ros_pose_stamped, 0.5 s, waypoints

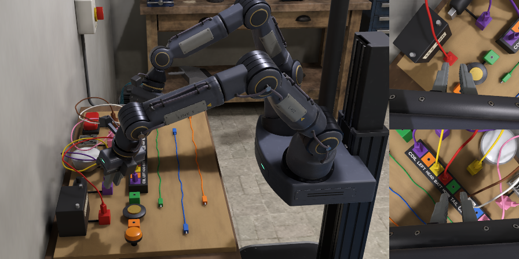R 567 36 150, 31 26 -91, 79 -61 10, 20. L 643 327 151, 31 -25 -91, -80 -59 -11, 18. Camera 539 1444 913, -9 -87 -48, -100 10 0
right_pose: {position: {x: 0.5674, y: 0.0364, z: 0.1502}, orientation: {x: -0.874, y: -0.440, z: -0.202, w: 0.045}}
right_gripper: {position: 0.0200}
left_pose: {position: {x: 0.6433, y: 0.3274, z: 0.1507}, orientation: {x: 0.868, y: -0.451, z: 0.202, w: 0.040}}
left_gripper: {position: 0.0177}

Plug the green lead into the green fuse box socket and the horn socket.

right_pose: {position: {x: 0.5374, y: -0.1376, z: 0.1534}, orientation: {x: -0.822, y: -0.558, z: 0.020, w: -0.113}}
right_gripper: {position: 0.0207}
left_pose: {position: {x: 0.5721, y: 0.2850, z: 0.1547}, orientation: {x: 0.807, y: -0.577, z: -0.013, w: -0.122}}
left_gripper: {position: 0.0207}
